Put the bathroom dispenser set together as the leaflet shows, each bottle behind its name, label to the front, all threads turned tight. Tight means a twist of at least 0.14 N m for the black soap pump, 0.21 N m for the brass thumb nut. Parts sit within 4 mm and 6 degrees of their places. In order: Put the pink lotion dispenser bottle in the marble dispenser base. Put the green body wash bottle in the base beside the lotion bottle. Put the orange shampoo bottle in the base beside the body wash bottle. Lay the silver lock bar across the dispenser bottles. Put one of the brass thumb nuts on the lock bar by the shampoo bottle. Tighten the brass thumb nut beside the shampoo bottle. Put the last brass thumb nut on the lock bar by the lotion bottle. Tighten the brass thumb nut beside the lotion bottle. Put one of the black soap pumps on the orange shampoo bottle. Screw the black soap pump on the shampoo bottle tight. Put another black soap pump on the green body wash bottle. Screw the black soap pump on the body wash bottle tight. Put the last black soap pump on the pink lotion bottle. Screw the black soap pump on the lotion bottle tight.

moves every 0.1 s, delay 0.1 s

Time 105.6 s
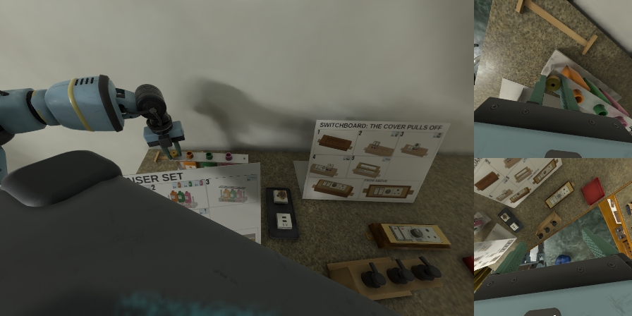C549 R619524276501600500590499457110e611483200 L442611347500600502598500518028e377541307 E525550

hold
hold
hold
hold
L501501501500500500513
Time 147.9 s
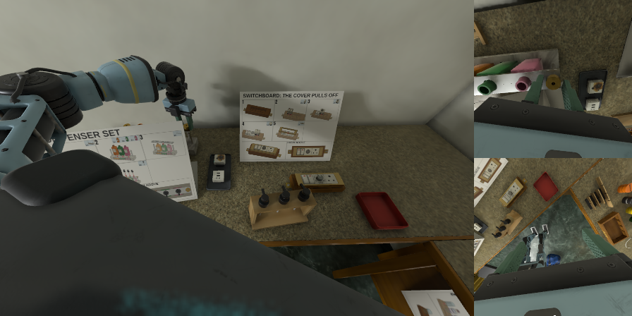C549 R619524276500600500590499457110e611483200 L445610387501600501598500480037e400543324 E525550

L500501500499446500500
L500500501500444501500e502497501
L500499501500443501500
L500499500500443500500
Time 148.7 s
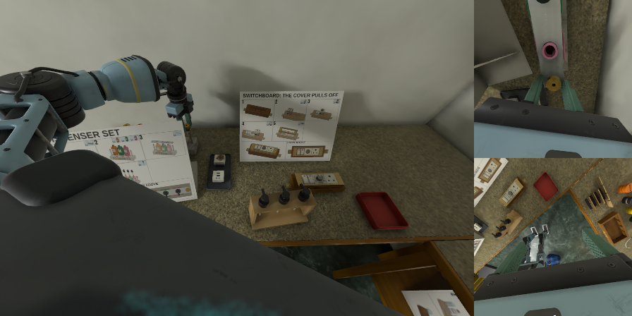C549 R619524276501600500590499457110e611483200 L445610387500600500513500599037e401543325 E525550

L500499500500443500500
L500501500500443500500
L500500500500444501500
L500500500500443501500e501495500
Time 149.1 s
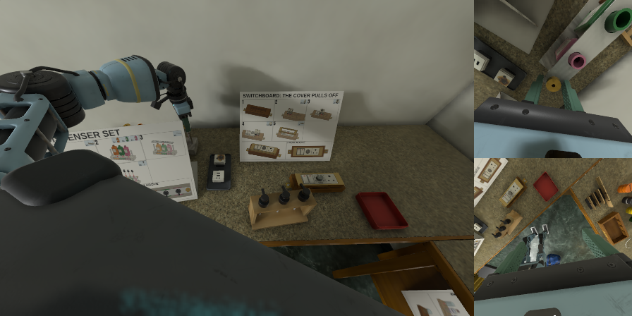C549 R619524276500600500590499457110e611483200 L444610387500600499434500575037e401543325 E525550

L500500500501443501500
L500499500501444500500
L500500500500444500500
L500500500500443500500
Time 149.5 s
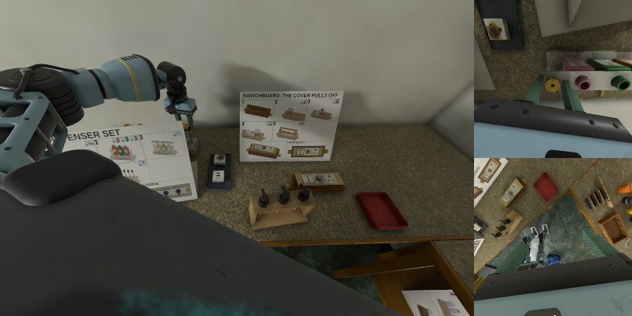C549 R619524276500600500590499457110e611483200 L444610387500600500400500501037e401542325 E525550

L500501500500443500500
L500500500500444500500
L500500500500448501500e501497501
L500500500500457501500
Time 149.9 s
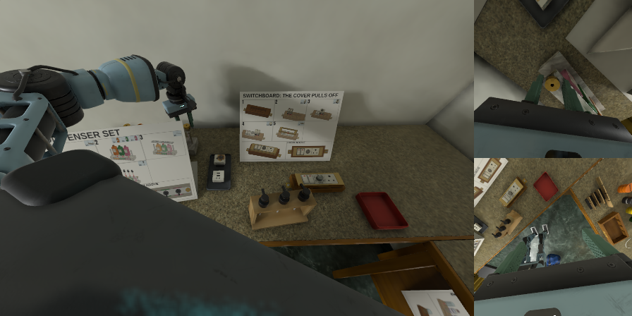C549 R619524276501600500590499457110e611483200 L445610387501600500432500427037e401542325 E525550

L500500500500471500463
hold
L500500500500497500500
hold
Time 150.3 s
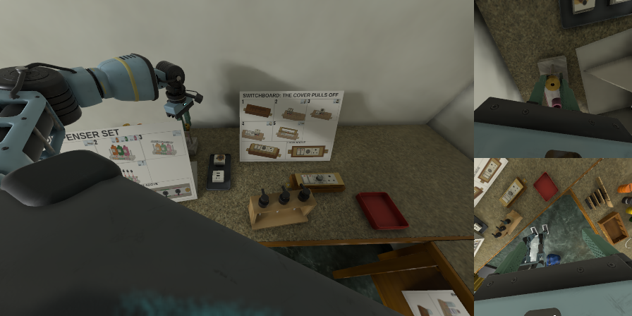C549 R619524276501600500590499457110e611483200 L445610387501600500461500408026e401541325 E525550

hold
hold
L499501499499518500500
L499500499499537500500
L499500499499548500500
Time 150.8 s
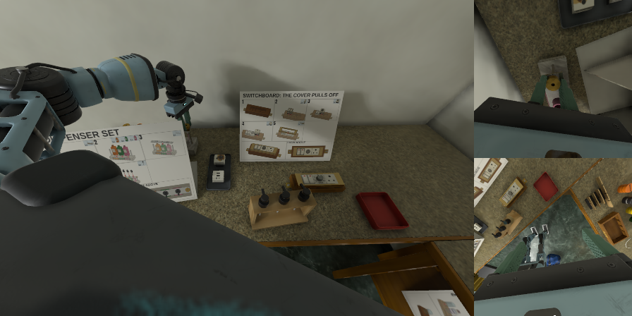C549 R619524276500600500590499457110e611483200 L444610387501600500445500416025e401541325 E525550

L499500499499554499500e501499500
L500500499499557499500
L500500499499557500500
L500500499500557500500
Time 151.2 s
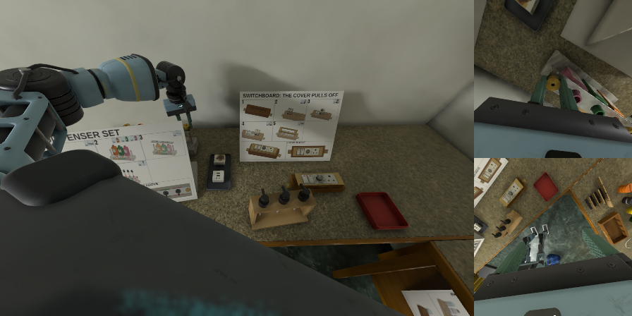C549 R619524276500600500590499457110e611483200 L445610387501600499402500480025e401542325 E525550

L500500499499558500500
L500500499499559500500
L500500499499559499500e501499501
L500500499499560499500
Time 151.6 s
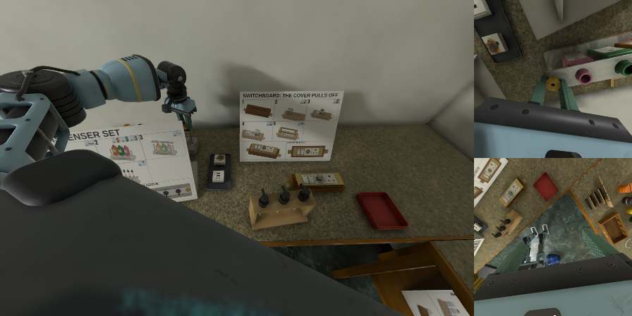C549 R619524276500600500590499457110e611483200 L445610387499600499421500562025e402543325 E525550

L500500499499561499500
L500500499499560499500
L500500499499560499500
L500500499499560499500e500498500
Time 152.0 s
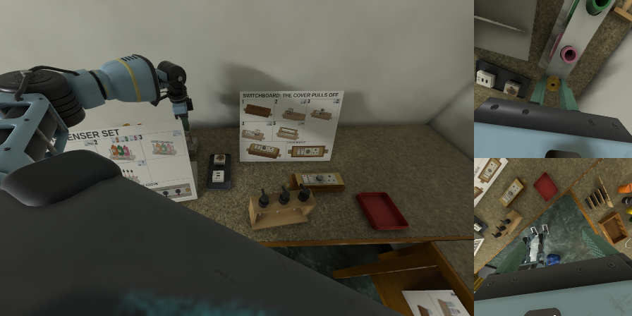C549 R619524276501600500590499457110e611483200 L445610387499600500499500600025e401543325 E525550

L500500498499561500500
L500500498499560500500
L500500498499558500500
L500500498499554500500
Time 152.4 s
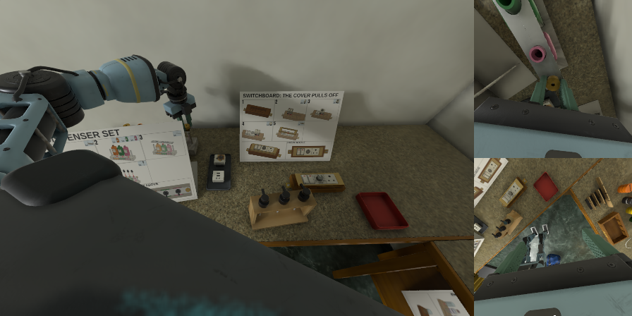C549 R619524276500600500590499457110e611483200 L445610387499600501577500564025e400543324 E525550

L500500498499548500500
L500500498499534500500
L499500499499517500500
hold
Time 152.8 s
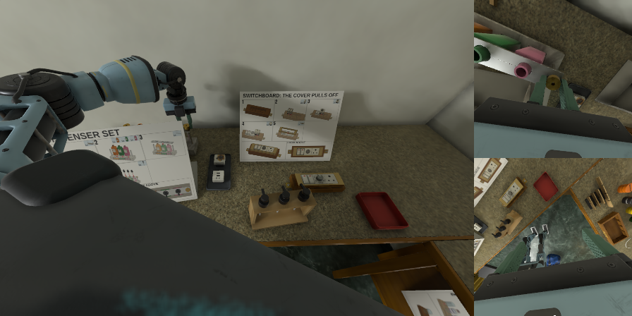C549 R619524276500600500590499457110e611483200 L445610387500600501599500513027e400544324 E525550

hold
L500500500500501500513
hold
hold
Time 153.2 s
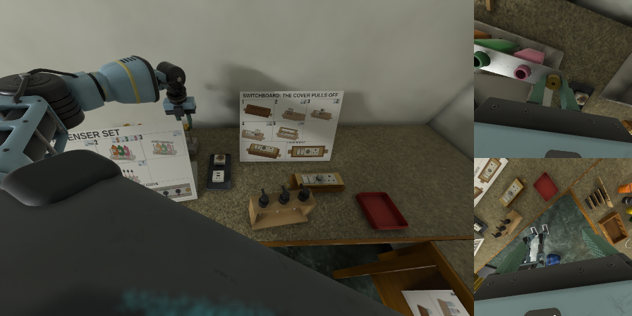C549 R619524276500600500590499457110e611483200 L445610387500600501600500509040e400544324 E525550

hold
hold
hold
L500494500500499500510
L502487499e499492499
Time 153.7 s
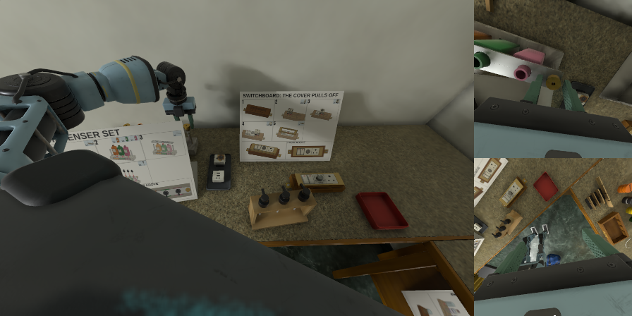C549 R619524276500600500590499457110e611483200 L445609387500600501600500509048e400543324 E525550

L509480494500498500500e499487499
L519476487500497500500e500489500
L532478477500495500500e502491501
L542481469500493500500
